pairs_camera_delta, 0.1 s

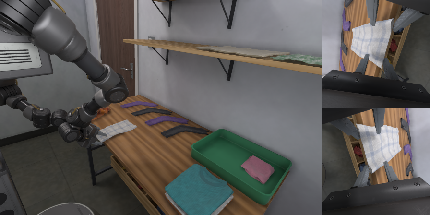R -332 177 955, 44 31 84, 50 -86 6, 43. L -393 146 1019, 66 43 62, -50 86 -6, 41. Base. Camera 585, 5 -91 -41

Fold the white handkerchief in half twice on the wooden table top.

R: position x=-2 y=-3 z=-1 | L: position x=-1 y=-2 z=-2 | base forward=+0 left=+0 turn_left=+0.0
